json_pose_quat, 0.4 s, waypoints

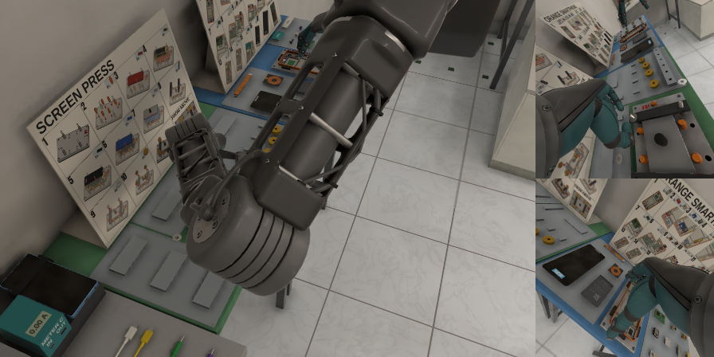R 158 -339 91, 0 0 -100, 100 0 0, 96, tips 15 -12 123, 21 106 124, 4 106 125, -13 107 122. L 321 114 57, 0 0 -100, -15 99 0, 15, tips 17 -25 106, 17 -68 108, 6 -43 73, -10 -40 66. Base. Camera 83 781 801, 13 -67 -73, -98 -21 2
{"right": {"position": [0.158, -0.339, 0.091], "rotation": [0.002, -0.707, -0.707, 0.000], "gripper": 0.096, "thumb": [0.015, -0.012, 0.123], "index": [0.021, 0.106, 0.124], "middle": [0.004, 0.106, 0.125], "ring": [-0.013, 0.107, 0.122]}, "left": {"position": [0.321, 0.114, 0.057], "rotation": [0.002, -0.073, 0.997, -0.001], "gripper": 0.015, "thumb": [0.017, -0.025, 0.106], "index": [0.017, -0.068, 0.108], "middle": [0.006, -0.043, 0.073], "ring": [-0.010, -0.040, 0.066]}, "base": [0.000, 0.000, 0.000]}

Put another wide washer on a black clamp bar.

{"left": {"position": [0.386, 0.161, 0.023], "rotation": [0.001, 0.094, 0.995, -0.018], "thumb": [0.017, -0.025, 0.107], "middle": [0.006, -0.043, 0.074], "ring": [-0.010, -0.040, 0.065]}}
